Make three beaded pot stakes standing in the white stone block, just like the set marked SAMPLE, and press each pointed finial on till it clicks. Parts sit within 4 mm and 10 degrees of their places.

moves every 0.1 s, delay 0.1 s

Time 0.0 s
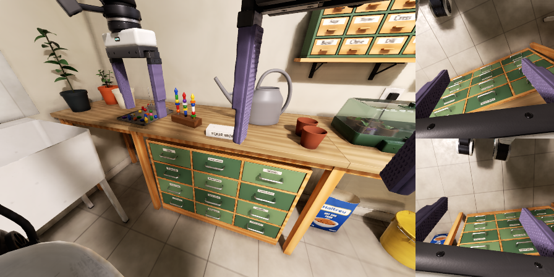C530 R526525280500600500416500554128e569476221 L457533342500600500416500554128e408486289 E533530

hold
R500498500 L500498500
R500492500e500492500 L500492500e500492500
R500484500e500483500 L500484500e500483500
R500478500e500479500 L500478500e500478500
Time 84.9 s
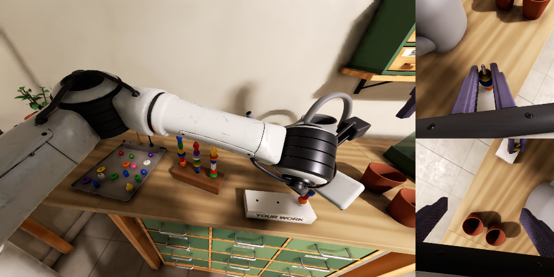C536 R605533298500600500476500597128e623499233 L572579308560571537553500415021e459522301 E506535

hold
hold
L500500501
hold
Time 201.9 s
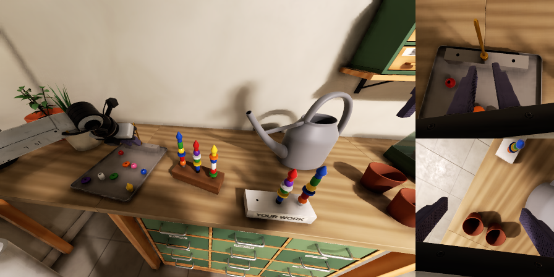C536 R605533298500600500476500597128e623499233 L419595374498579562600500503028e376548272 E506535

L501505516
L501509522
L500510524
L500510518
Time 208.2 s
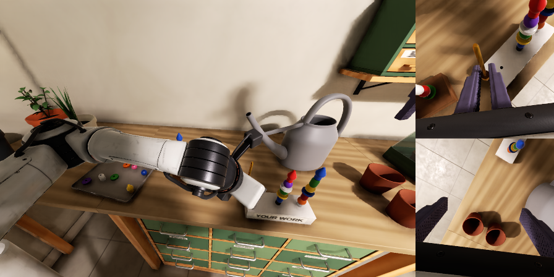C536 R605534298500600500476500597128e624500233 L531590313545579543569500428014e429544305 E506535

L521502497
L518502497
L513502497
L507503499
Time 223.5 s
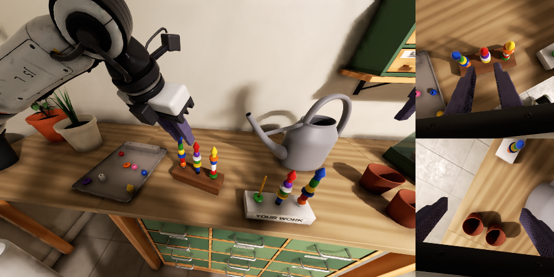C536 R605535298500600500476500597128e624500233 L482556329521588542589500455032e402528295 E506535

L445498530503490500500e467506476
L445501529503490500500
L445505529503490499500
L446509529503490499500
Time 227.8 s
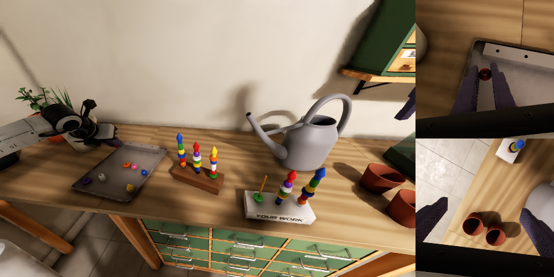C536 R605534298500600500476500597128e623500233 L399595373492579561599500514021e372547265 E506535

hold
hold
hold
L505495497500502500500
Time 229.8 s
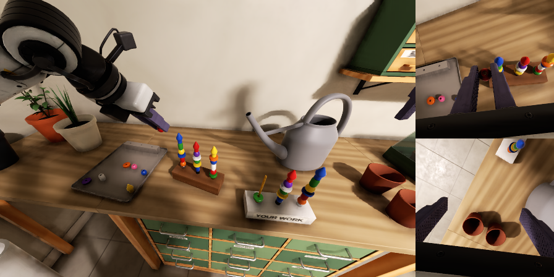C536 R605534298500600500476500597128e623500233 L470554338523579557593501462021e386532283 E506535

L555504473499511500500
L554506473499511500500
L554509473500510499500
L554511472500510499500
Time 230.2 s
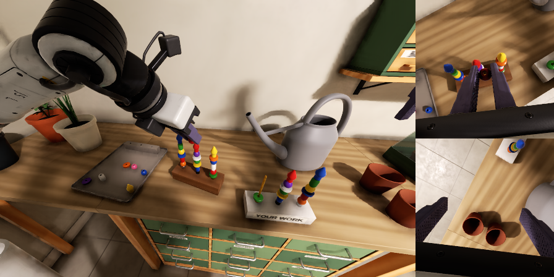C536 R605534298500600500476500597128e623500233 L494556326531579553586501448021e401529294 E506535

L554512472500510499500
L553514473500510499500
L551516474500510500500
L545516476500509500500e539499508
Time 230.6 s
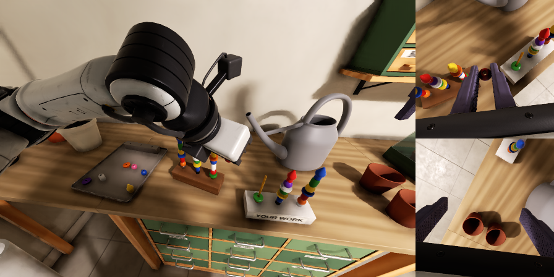C536 R605534298500600500476500597128e623500233 L518562313539579547577500436021e420528302 E506535

L538514480500508499500
L527510486500506499500
L517507491499504499500
L508503496
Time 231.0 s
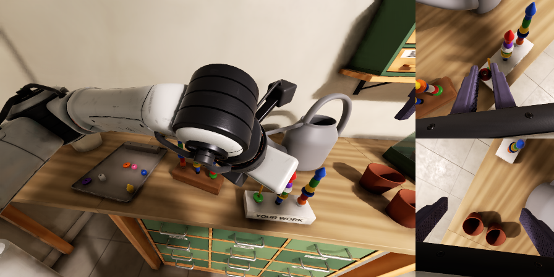C536 R605534298500600500476500597128e623500233 L533568306544579543570500429021e434528305 E506535

L502501499500501500500
hold
hold
L506500506
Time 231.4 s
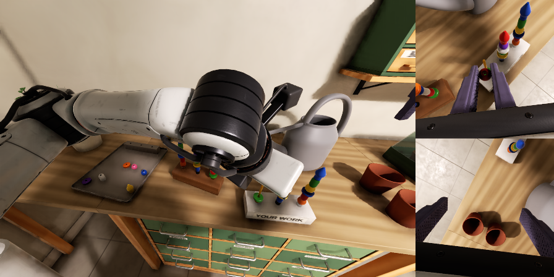C536 R605534298500600500476500597128e624500233 L534568305545579542569500428021e436529305 E506535

L512500513
L515501514
L513502512
L507503507
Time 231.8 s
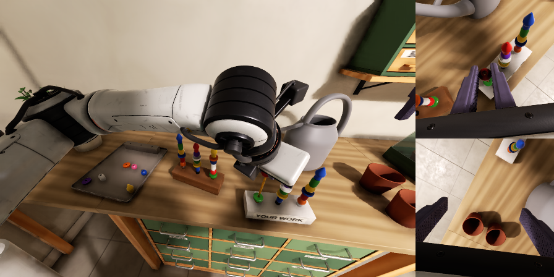C536 R605534298500600500476500597128e623500233 L539569310544579542569500428021e439529305 E506535

L502505503
L500507501
L500509500
L500514500
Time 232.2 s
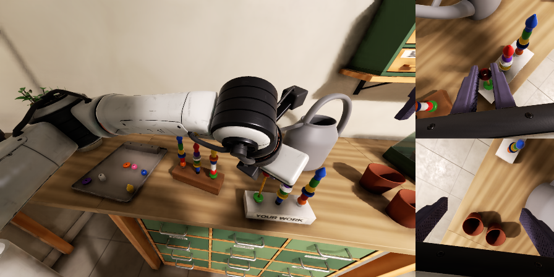C536 R605534298500600500476500597128e624500233 L540571311545579542569500428021e440531306 E506535

L500520500
L500527500
L500532500
L499533500
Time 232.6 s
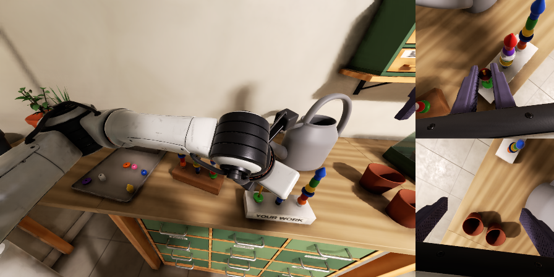C536 R605534298500600500476500597128e623500233 L540581311544579542569500428021e440536306 E506535

L500531500
L500523500
L500514500500500500513
L500507500
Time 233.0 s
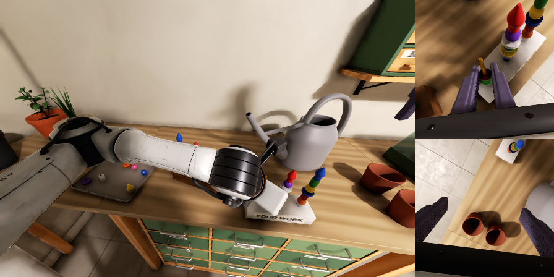C536 R605534298500600500476500597128e623500233 L540593311544579542569500428021e439543306 E506535

hold
hold
hold
hold
hold
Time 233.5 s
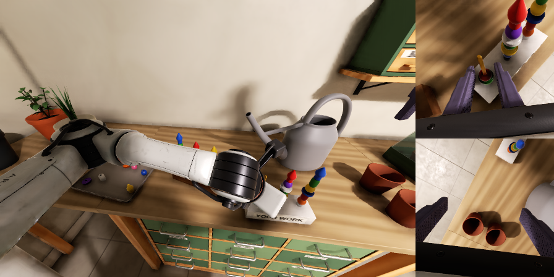C536 R605534298500600500476500597128e623500233 L540594311544579542569500428034e439544306 E506535

hold
L495494495
L489488490
L484481485e490485499
L479476482500499500500
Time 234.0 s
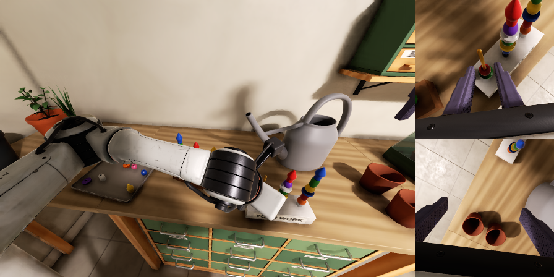C536 R605534298500600500476500597128e623500233 L537591308545579542569500427034e437543306 E506535

L471470486500497500500
L464467494499495501500
L458465503499492501500
L454464511499489501494
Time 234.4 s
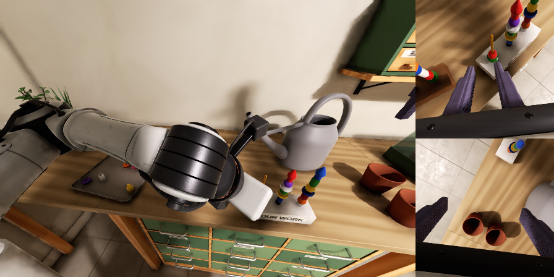C536 R605534298500600500476500597128e623500233 L524577304542579544573500431034e429535305 E506535

L451464514498488502500
L449466515498488502500
L446471515498488502500
L444476516499488501500e456493478
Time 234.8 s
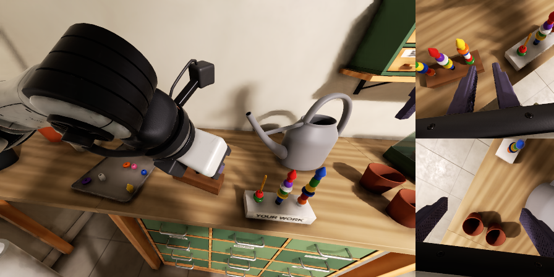C536 R605534298500600500476500597128e623500233 L502561310533580549584499445028e413527300 E506535

L442483517499488501500e455497474
L440488517498487501500
L439494517498487501500
L439499517498488502500
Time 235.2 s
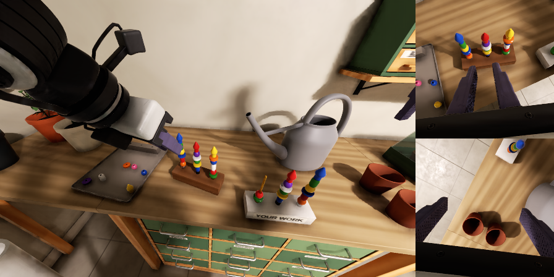C536 R605534298500600500476500597128e624500233 L476555317523582553592499462028e393527289 E506535

L440503516498488501500
L440506516499488501500
L441512516499488501500
L442518516499487501500
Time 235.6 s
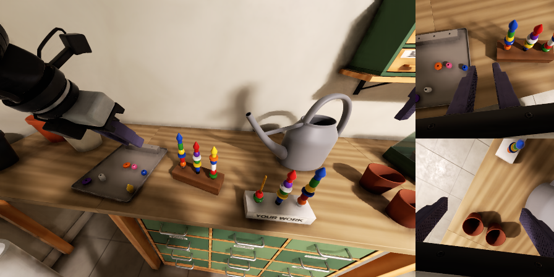C536 R605534298500600500476500597128e624500233 L449557324513583554598499479028e377533273 E506535

L445525515498487501500
L448530513498487501500
L452536512499487501500
L455541511499488501500
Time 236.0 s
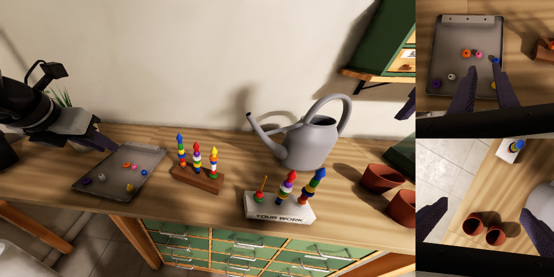C536 R605534298500600500476500597128e624500233 L425569330502585553600499498028e368539256 E506535

L458544510499488500500
L461544510499489500500
L466541509499490500500
L472535507499491500500
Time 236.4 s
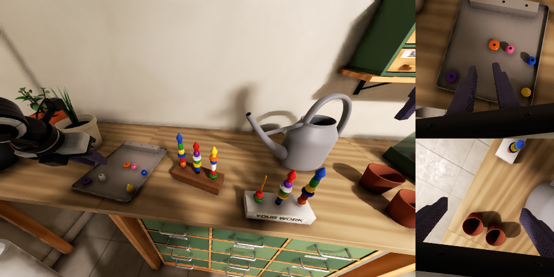C536 R605534298500600500476500597128e624500233 L407588335492586550599500515028e364541245 E506535

L480525505500494500500
L487515503500496500500
L494507501
hold
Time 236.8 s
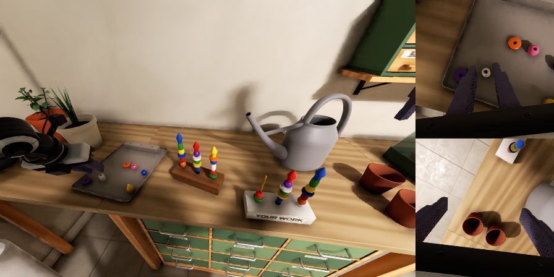C536 R605534298500600500476500597128e624500233 L399598337488587549597500524028e364542242 E506535

L500500500
hold
L500501501
L500508504
L500516507
L500521506
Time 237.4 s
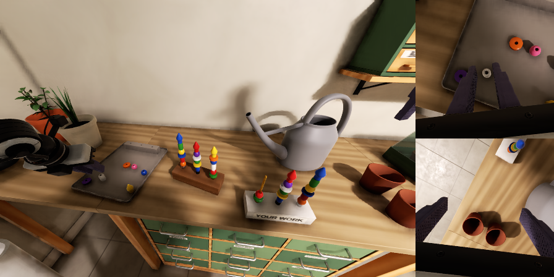C536 R605534298500600500476500597128e623500233 L399599337488587549597500524028e364542243 E506535

L500523502
L500519500
L500513500
L500506500
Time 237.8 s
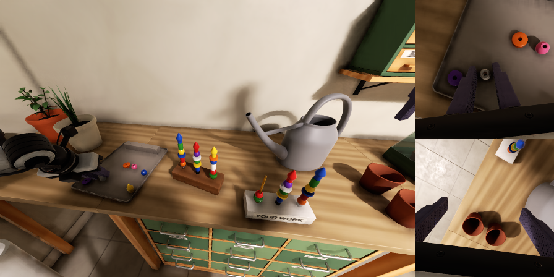C536 R605534298500600500476500597128e624500233 L399609339488587549597500524028e364543244 E506535

L500502500
hold
L500500500500500500472
hold
hold
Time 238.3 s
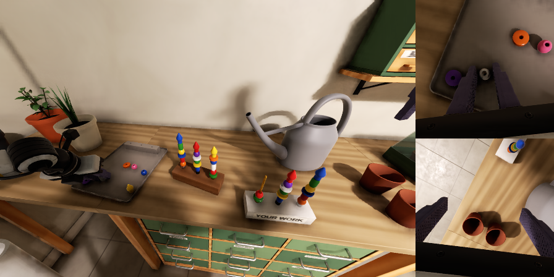C536 R605534298500600500476500597128e624500233 L399610339488587549597500524028e364544244 E506535

hold
hold
hold
L500495500
L500486500
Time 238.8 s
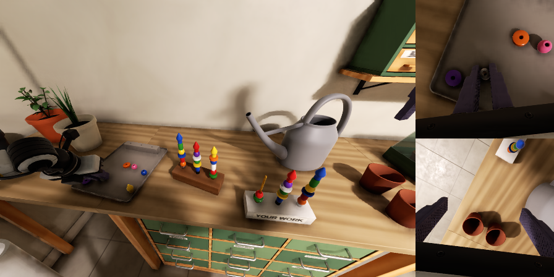C536 R605534298500600500476500597128e624500233 L399610339488587549597500524016e364544244 E506535

L500476499
L501467497
L502467495
L502475496
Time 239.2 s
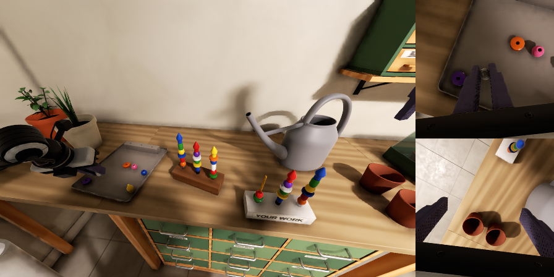C536 R605534298500600500476500597128e624500233 L399600338488586549597500524016e364542243 E506535

L501485497
L500494499
hold
hold
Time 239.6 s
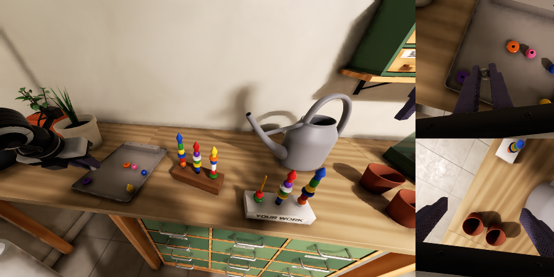C536 R605534298500600500476500597128e624500233 L399593337488587549597500524016e364542243 E506535

L500500500
L503496499500501500500
L509490498500502500500
L517482497500505500500
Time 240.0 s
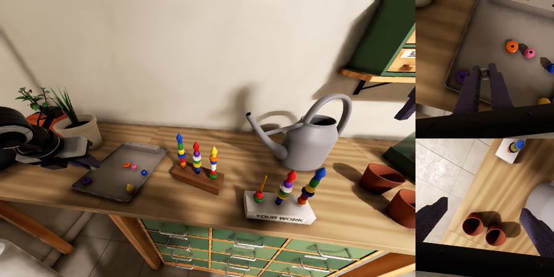C536 R605534298500600500476500597128e624500233 L400592337489587549597500523016e364542243 E506535

L527473495500508500500
L535465493500509500500
Re500500499 L540460492500511500500e507494525
L544459491499512500500e509491529
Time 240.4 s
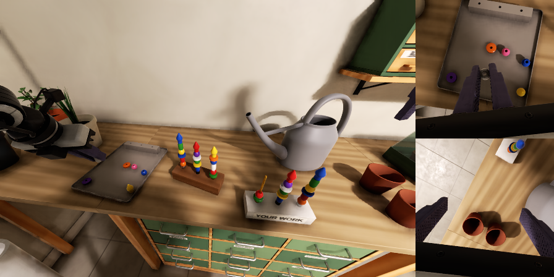C536 R606534298500600500476500597128e624500233 L413578334495586550599500511016e365542248 E506535

L547461490499512500500e513491535
L551467489500513500500e517489537
L554471488500513500500e519487537
L556476487500513500500e524484538
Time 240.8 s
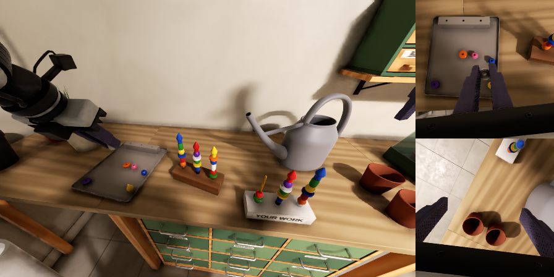C536 R605534298500600500476500597128e623500233 L434562329504586550600501491016e371537262 E506535

L558482487499513500500
L560488487499513499500
L561493487500512499500
L561497487500512499500
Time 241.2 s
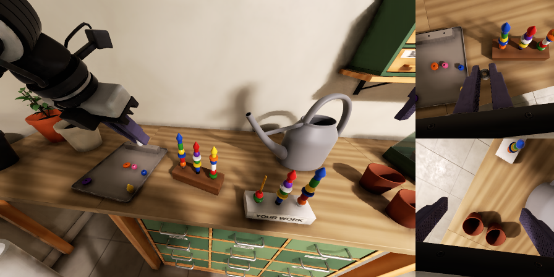C536 R605534298500600500476500597128e623500233 L460555324513587548596501472016e383531280 E506535

L561501486500512499500
L560504486500512499500
L560506486500513499500e543493523
L560509486500513499500e542493519
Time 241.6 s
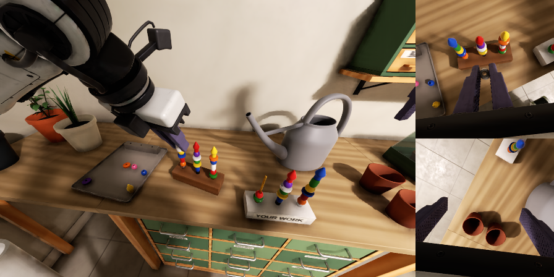C536 R605534298501600500476500597128e623500233 L487556317522587545589500455016e401526294 E506535

L560511486500512499500e545496517
L559514486500512499500
L559516486500513499500
L554517487500512499500
